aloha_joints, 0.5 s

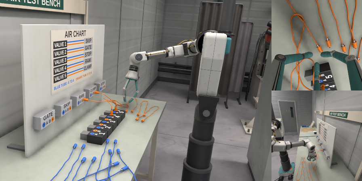R joints 49 75 -65 104 91 -67 -108, 497 -408 79, 7 30 -95, -67 72 18, 26, tips 0 -19 200, 17 9 200, -17 10 199. Torso joints 486. Base. Camera 81 1217 607, 21 -94 -26, -97 -24 7
[0.862, 1.309, -1.128, 1.815, 1.590, -1.174, -1.886, 0.15, 0.000, -0.019, 0.200, 0.017, 0.009, 0.200, -0.017, 0.010, 0.199, 0.486, 0.000, 0.000, 0.000]

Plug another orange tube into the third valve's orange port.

[0.811, 1.264, -1.186, 1.755, 1.533, -1.070, -1.877, 0.15, 0.000, -0.019, 0.200, 0.017, 0.010, 0.200, -0.017, 0.009, 0.199, 0.486, 0.000, 0.000, 0.000]
